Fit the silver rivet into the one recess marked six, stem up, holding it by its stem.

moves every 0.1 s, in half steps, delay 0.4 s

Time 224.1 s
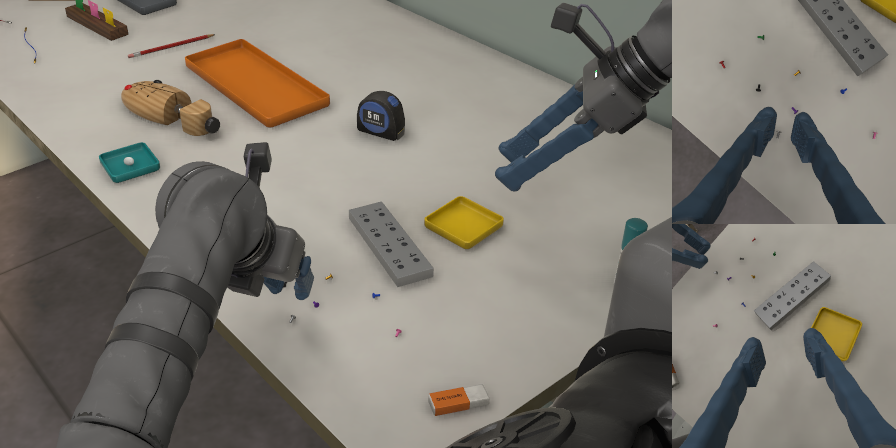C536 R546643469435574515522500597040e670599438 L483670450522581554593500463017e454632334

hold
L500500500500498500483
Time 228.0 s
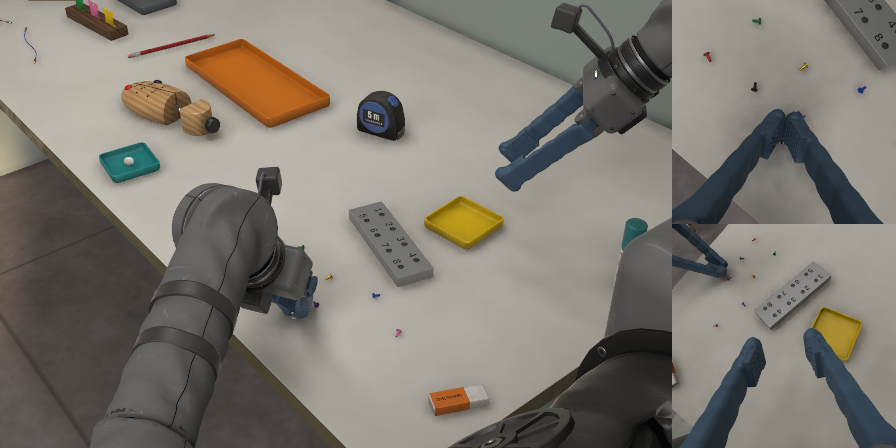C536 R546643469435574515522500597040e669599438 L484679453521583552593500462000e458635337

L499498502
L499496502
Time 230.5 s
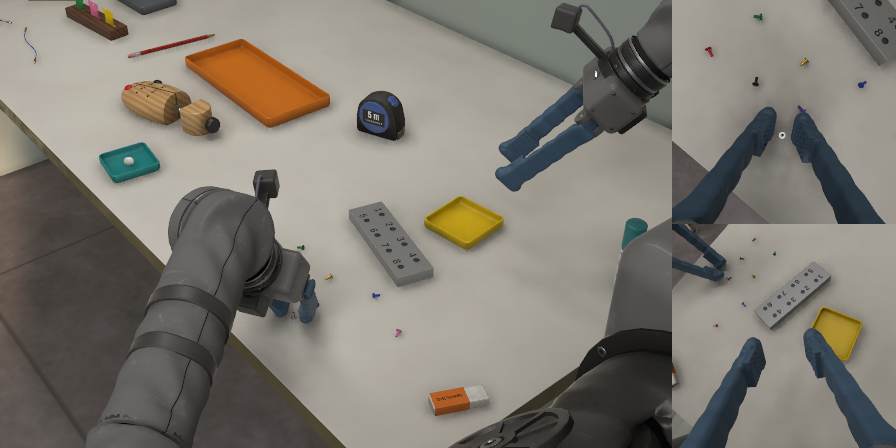C536 R546643469435574515522500597040e670599438 L483678451521583552593500462017e457635336

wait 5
L500500500500500500494
hold
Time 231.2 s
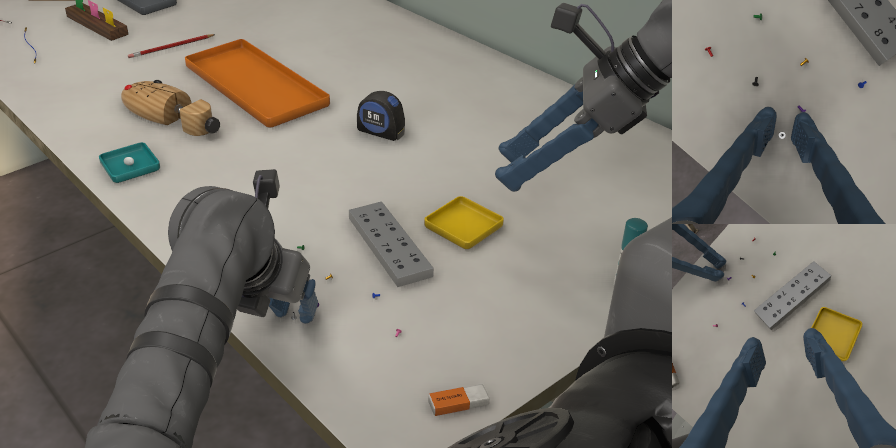C536 R546643469435574515522500597040e669599438 L483678451521583552593500462009e457635336

hold
hold
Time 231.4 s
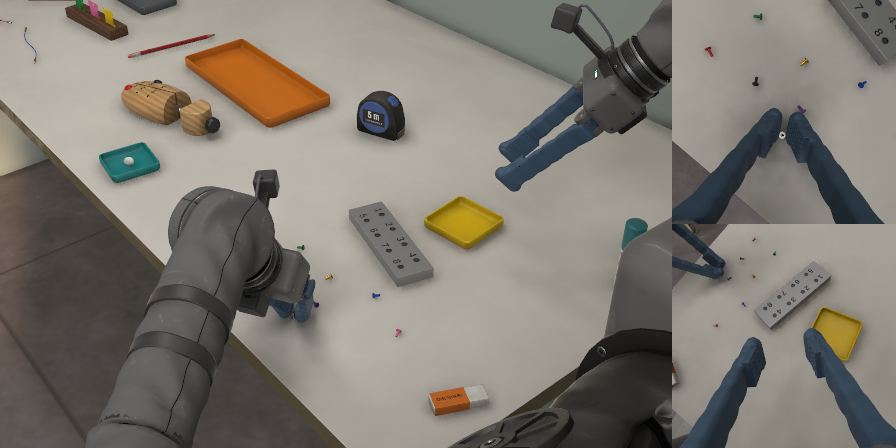C536 R546643469435574515522500597040e669599438 L483678451521583552593500462006e457635336

hold
hold
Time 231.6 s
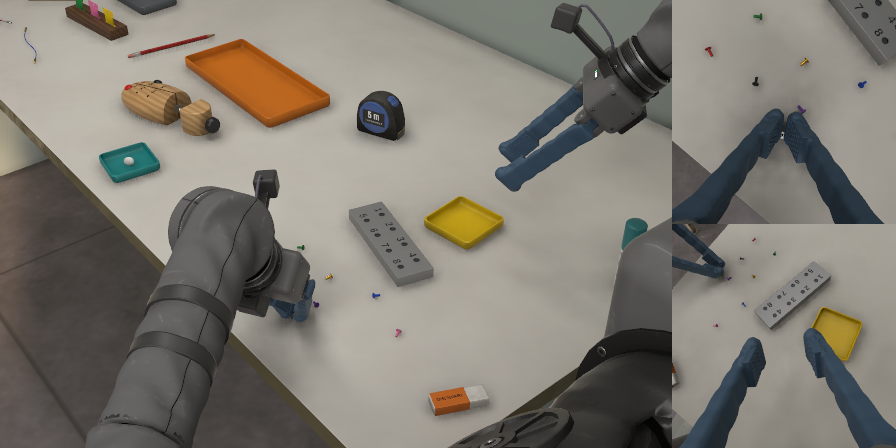C536 R546643469435574515522500597040e669599438 L483678451521583552593500462002e457635336

L500492500
L502482501
L505472506
L514466515500496500500
L532466537500492500500
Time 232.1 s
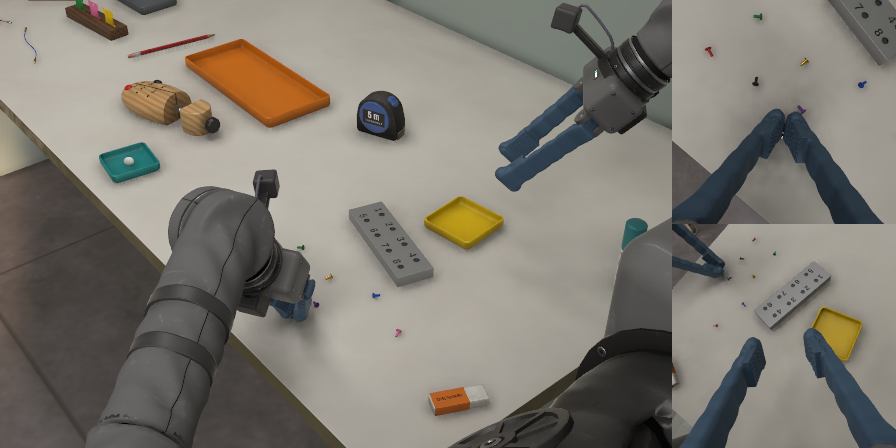C536 R546643469435574515522500597040e669599438 L483678451521583552593500462001e457635336

L550470557500488500500
L563478572499488502500
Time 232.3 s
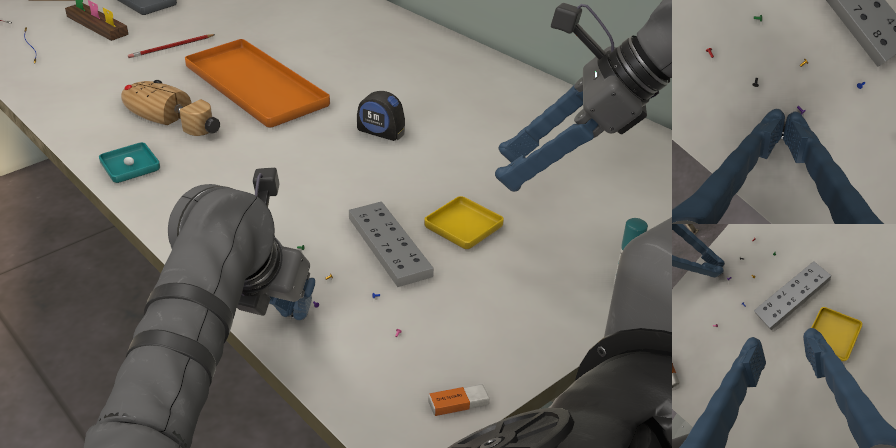C536 R546643469435574515522500597040e669599438 L483677451521583552593500463001e456634336

L567486577500488503500
L571494578502486501500
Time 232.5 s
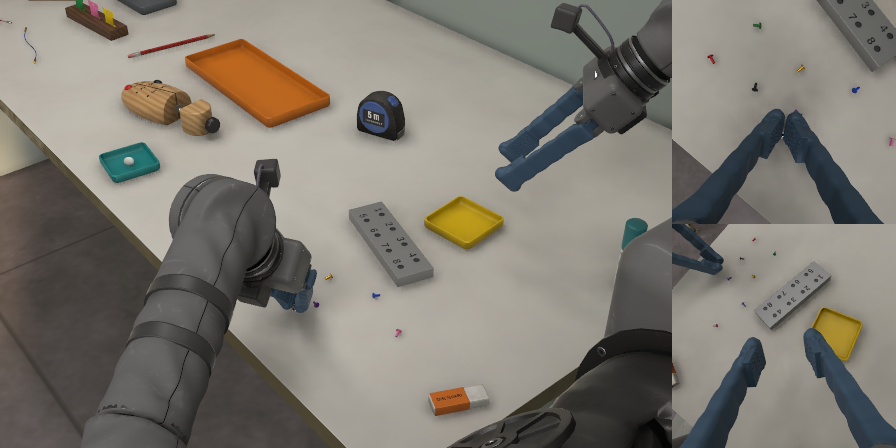C536 R546643469435574515522500597040e669599438 L484675452521583552593500463001e457633337

L568500576502486501500
L561506568502488501500
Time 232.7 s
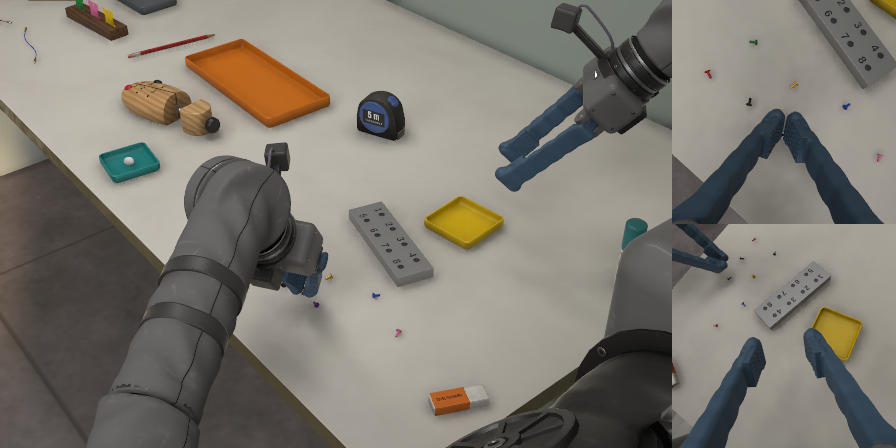C536 R546643469435574515522500597040e669599438 L489671458519583553594499467001e461631345

L548508556502490501500e559494549
L535512541
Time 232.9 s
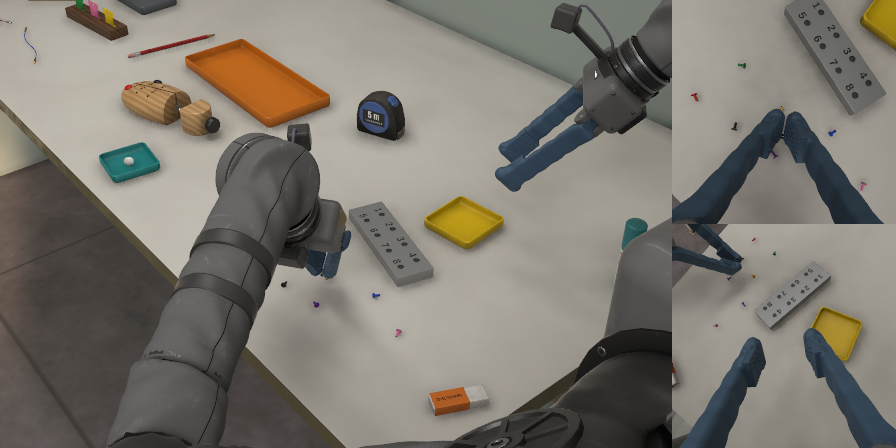C536 R546643469435574515522500597040e669599438 L495670465517583553595500470001e466630352

L522510527503494500500
L511508516
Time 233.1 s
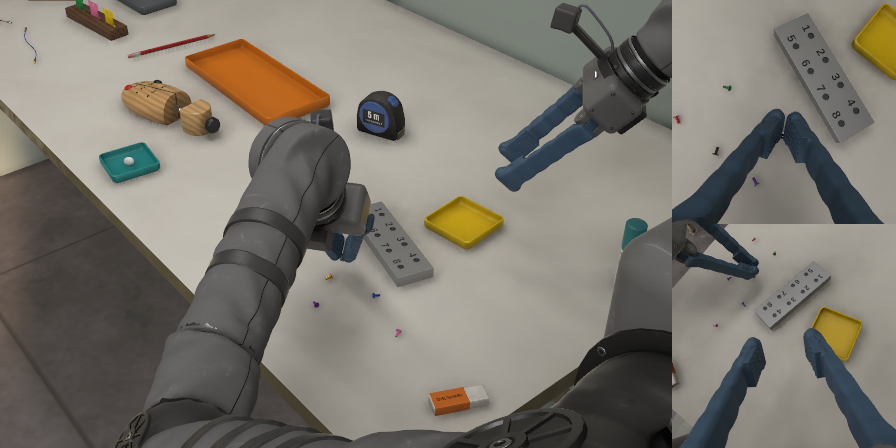C536 R546643469435574515522500597040e669599438 L499670470515583553596500473001e469629355

L505504506500498500500
hold
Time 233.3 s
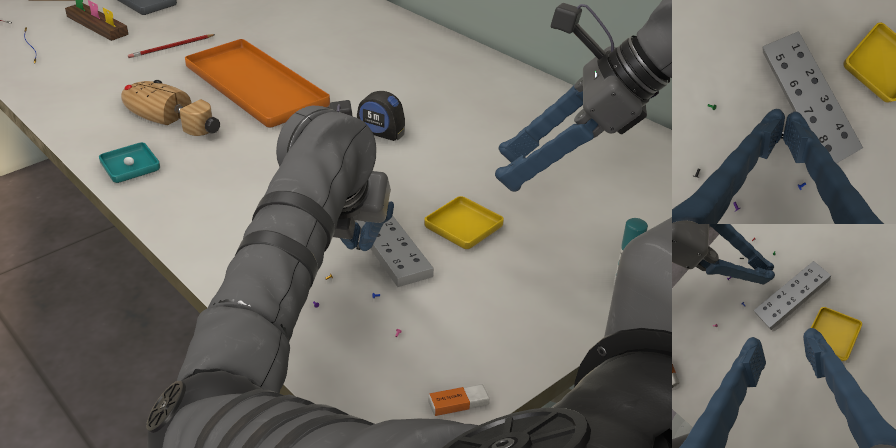C536 R546643469435574515522500597040e669599438 L504671475513583554597500476001e474628360

hold
hold
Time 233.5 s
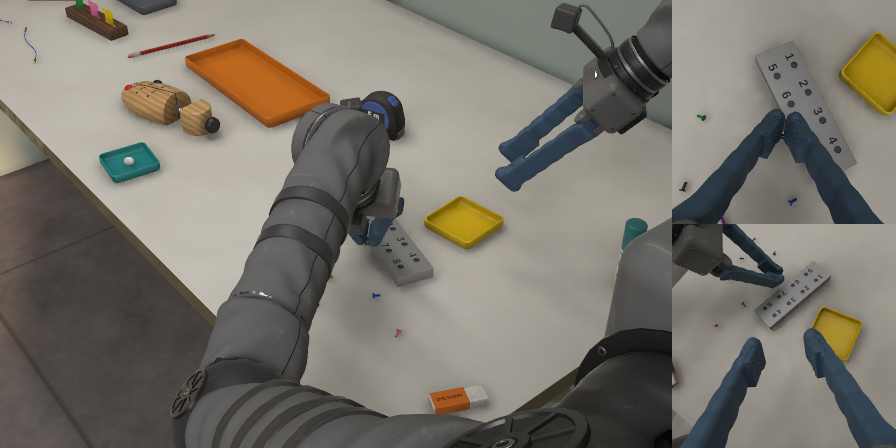C536 R546643469435574515522500597040e669599438 L506672478512583554597500478001e477628362

hold
hold
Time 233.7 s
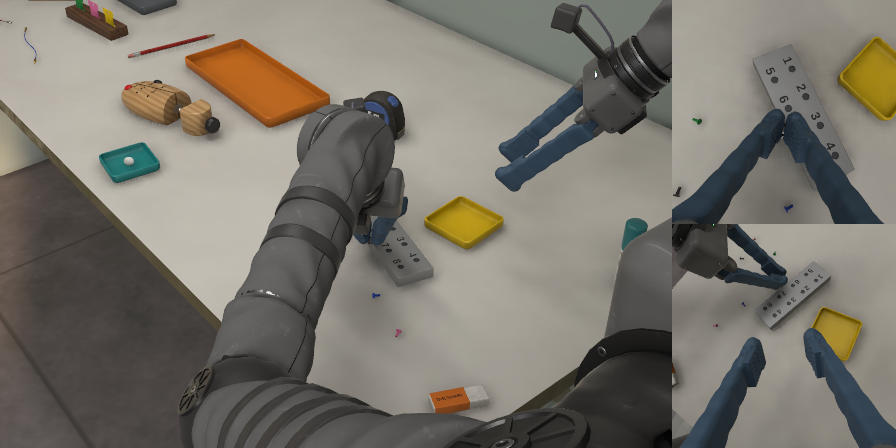C536 R546643469435574515522500597040e669599438 L507672479512583555598500479001e478628363

hold
L507502518
L513504532
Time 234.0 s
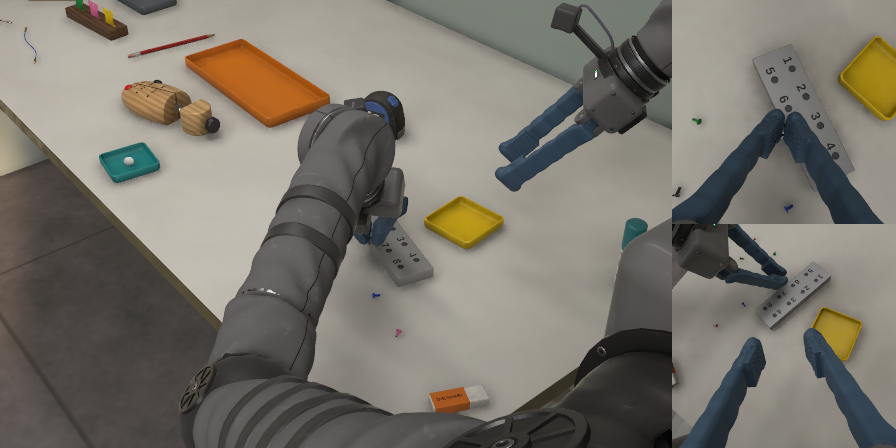C536 R546643469435574515522500597040e670599438 L507672479512583555598500479001e478628363

L516506539
L510508533
L506506522
L503504512
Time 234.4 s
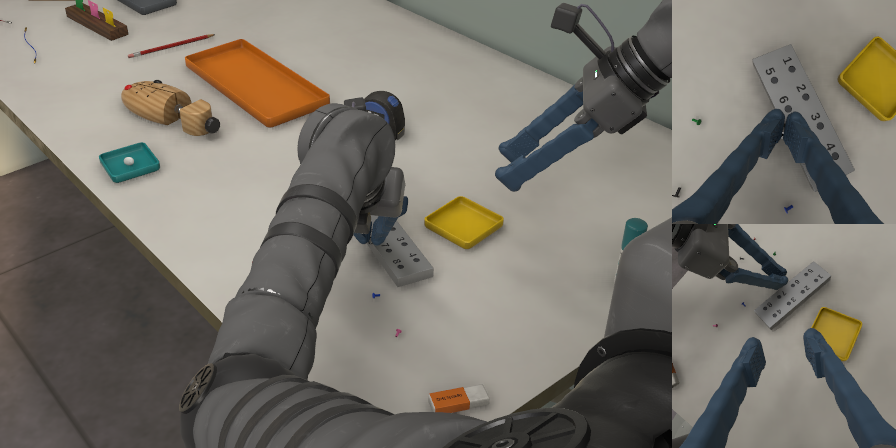C536 R546643469435574515522500597040e669599438 L507673481512583555598500478001e480626365

hold
hold
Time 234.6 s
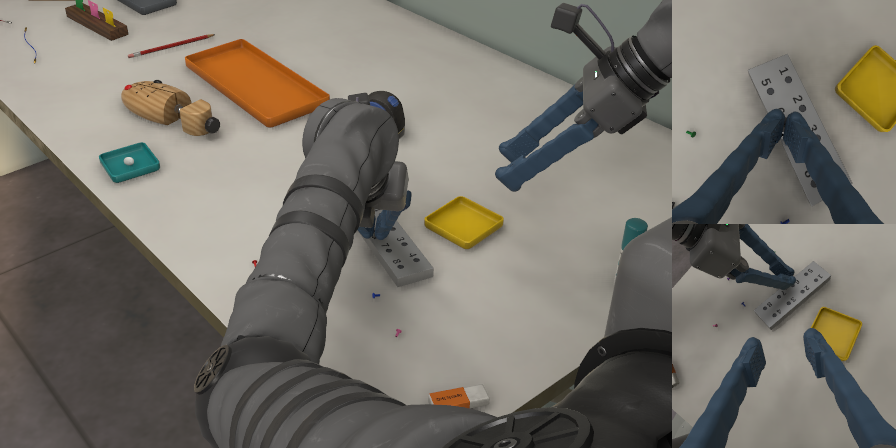C536 R546643469435574515522500597040e669599438 L509673483512583554598500478001e482625367

hold
hold
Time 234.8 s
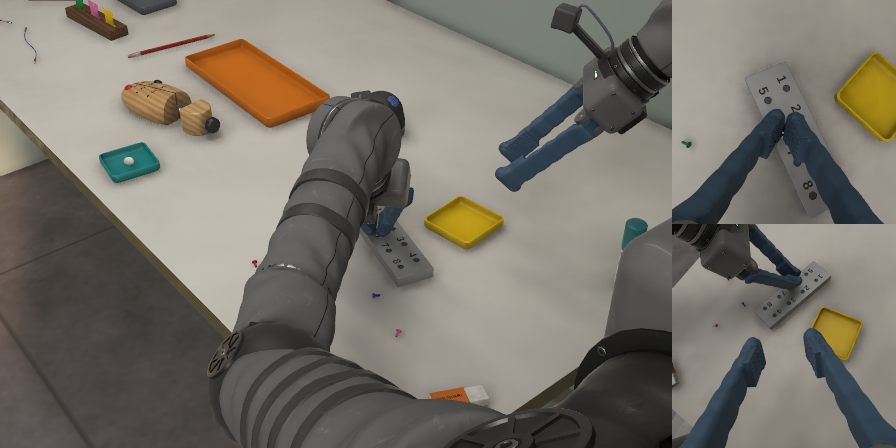C536 R546643469435574515522500597040e669599438 L509674486512583554598500478001e484624369

L500502500
hold
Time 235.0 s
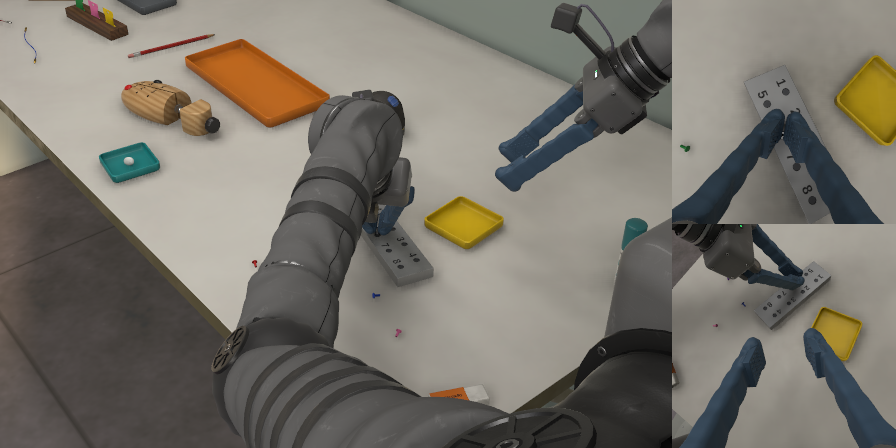C536 R546643469435574515522500597040e669599438 L509674486512583555598500479001e484624369

L502504501
L502504501
L502506501
L500506500
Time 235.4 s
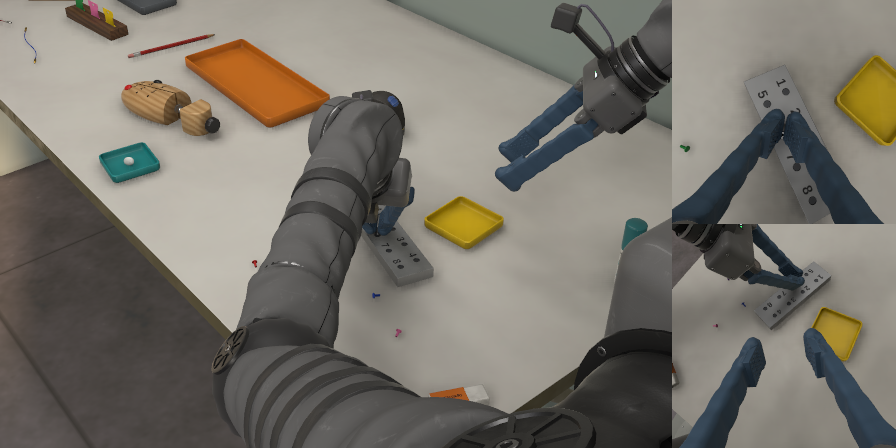C536 R546643469435574515522500597040e669599438 L509674486512583555598500479001e484624369

L500506500
hold
